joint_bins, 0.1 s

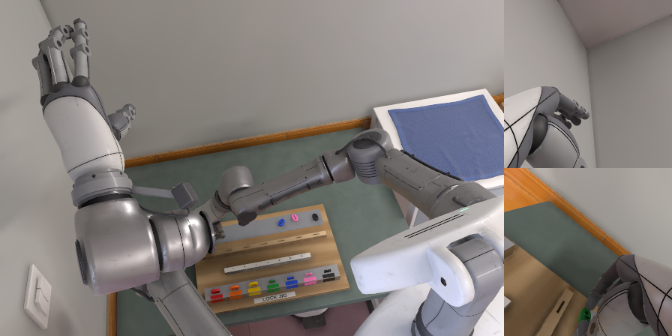R joints 61 32 -79 80 68 -36 2, 701 -28 41, 1 -1 -100, 50 87 0, 7, tips 17 34 122, 18 67 124, 7 48 69, -11 45 62. L joints 83 10 14 137 17 -102 37, 504 146 852, 77 -62 -17, -35 -19 -92, 104, tips 9 10 133, 25 -112 135, 6 -113 135, -11 -113 131. Torso joints 810. Base. Camera -7 313 1235, 52 -39 -76, -66 -75 -8

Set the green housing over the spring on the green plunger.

129 124 137 116 160 109 71 0 128 128 128 128 128 128 128 128 128 128 128 128 128 128 128 128 128 128 128 255 128 128 128 128 128 128 128 128 128 128 128 128 128 128 128 128
